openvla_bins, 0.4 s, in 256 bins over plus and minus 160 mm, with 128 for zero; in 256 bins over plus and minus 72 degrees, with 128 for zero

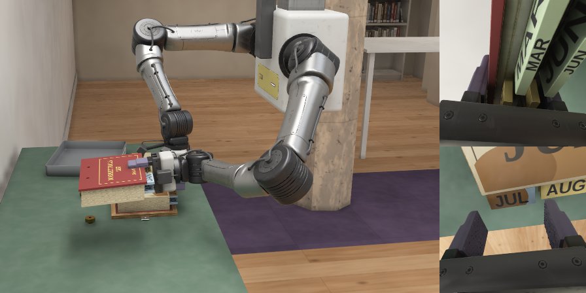R -126 100 1786, -2 95 30, -19 -30 94, 74. L -220 73 1558, -98 11 -17, 5 95 31, 47. Base. Camera 1519, 2 -95 -30

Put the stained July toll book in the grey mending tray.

128 143 133 128 128 128 202 128 128 128 128 128 128 21 128 128 128
